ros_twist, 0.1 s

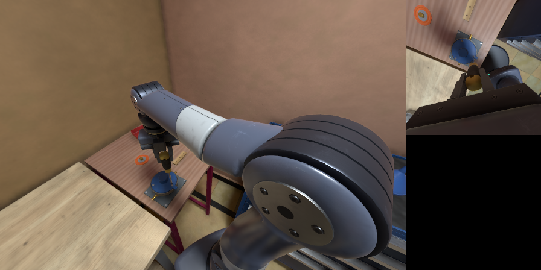R 372 113 237, 2 0 -100, -19 -98 0, 31. Base. Camera 19 121 612, 71 -30 -64, -39 -92 0

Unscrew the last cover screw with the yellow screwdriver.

twist: {linear: {x: -0.001, y: -0.005, z: 0.001}, angular: {x: 0.02, y: 0.00, z: -2.21}}
gripper: {position: 0.021}
cmd_vel: {linear: {x: 0.000, y: 0.000}, angular: {z: 0.00}}
